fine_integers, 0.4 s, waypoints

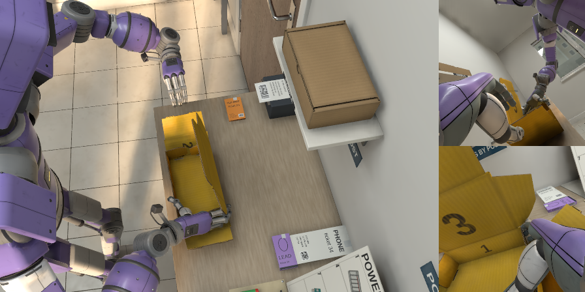R 401 -61 47, 16 78 -61, 96 -27 -9, 96, tips 22 -36 108, 20 127 109, 4 127 111, -12 122 111. L 378 249 113, 5 -81 -58, -3 58 -81, 40, tips 15 -19 124, 21 -74 125, 4 -75 125, -12 -75 122. Base. Camera 392 -522 1214, 7 47 -88, 98 -18 -2
40064,-6060,4742,-19323,-13920,-8712,9600,2184,-3565,10757,2004,12721,10911,404,12726,11057,-1234,12211,11147,37848,24860,11276,-778,27710,-14237,4002,1480,-1933,12444,2105,-7415,12538,406,-7455,12498,-1236,-7507,12180,0,0,0

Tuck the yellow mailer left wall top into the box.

40133,-6034,4225,-19375,-14124,-8848,9600,1585,-2780,11254,2127,12422,11077,425,12570,11128,-1241,12206,11153,38626,25083,6588,-392,29186,-11290,4022,1500,-1959,12451,2104,-7467,12506,401,-7428,12577,-1238,-7496,12179,-6,4,0
